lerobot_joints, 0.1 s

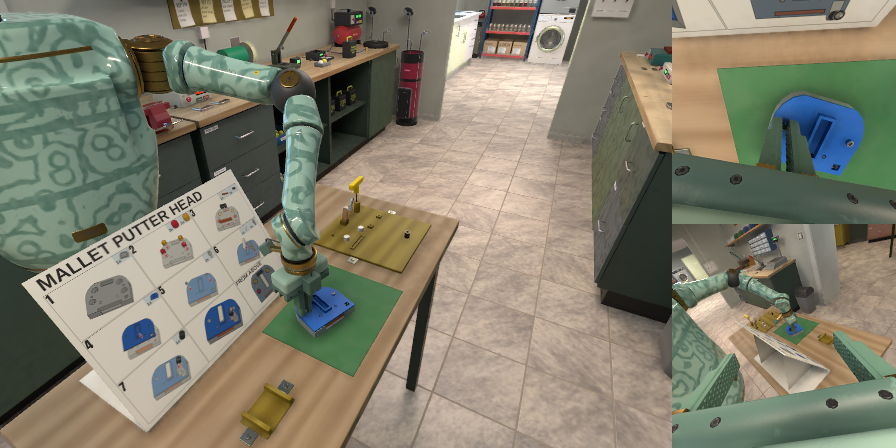R joints 3 59 27 120 -77 92 -64, 344 -284 432, 23 94 -26, 95 -28 -14, 110. L joints 87 40 -126 83 -107 58 -146, 463 291 31, 0 1 -100, -7 100 1, 7. Torso joints 447. Base. Camera 939 -11 622, -64 53 -56, 65 76 -1
{"right_j1.pos": 3.5, "right_j2.pos": 58.6, "right_j3.pos": 27.4, "right_j4.pos": 119.8, "right_j5.pos": -76.9, "right_j6.pos": 92.4, "right_j7.pos": -64.1, "right_grip.pos": 100, "left_j1.pos": 86.7, "left_j2.pos": 39.9, "left_j3.pos": -126.3, "left_j4.pos": 83.1, "left_j5.pos": -106.5, "left_j6.pos": 58.3, "left_j7.pos": -146.1, "left_grip.pos": 6, "t1.pos": 447.2, "forward.pos": 0.0, "left.pos": 0.0, "turn_left.pos": 0.0}

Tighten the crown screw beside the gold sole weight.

{"right_j1.pos": 4.1, "right_j2.pos": 58.9, "right_j3.pos": 26.7, "right_j4.pos": 119.5, "right_j5.pos": -76.8, "right_j6.pos": 92.1, "right_j7.pos": -64.0, "right_grip.pos": 100, "left_j1.pos": 85.7, "left_j2.pos": 39.3, "left_j3.pos": -126.2, "left_j4.pos": 81.9, "left_j5.pos": -106.1, "left_j6.pos": 57.5, "left_j7.pos": -147.0, "left_grip.pos": 0, "t1.pos": 446.6, "forward.pos": 0.0, "left.pos": 0.0, "turn_left.pos": 0.0}
